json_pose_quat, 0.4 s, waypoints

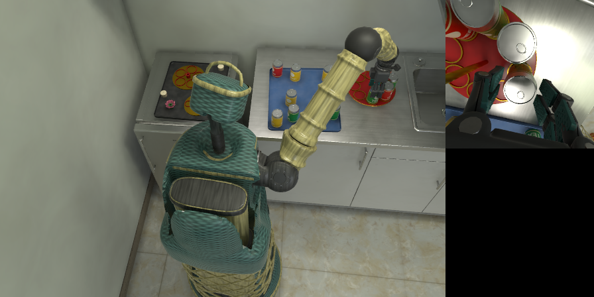R 701 -600 102, 0 0 -100, -99 -10 0, 64. Base. Camera -691 -262 1602, 52 18 -83, 21 -98 -8
{"arm": {"position": [0.701, -0.600, 0.102], "rotation": [0.001, 0.742, -0.670, 0.002], "gripper": 0.064}, "base": [0.000, 0.000, 0.000]}

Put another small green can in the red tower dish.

{"arm": {"position": [0.702, -0.600, 0.110], "rotation": [0.000, 0.742, -0.670, 0.003], "gripper": 0.066}}
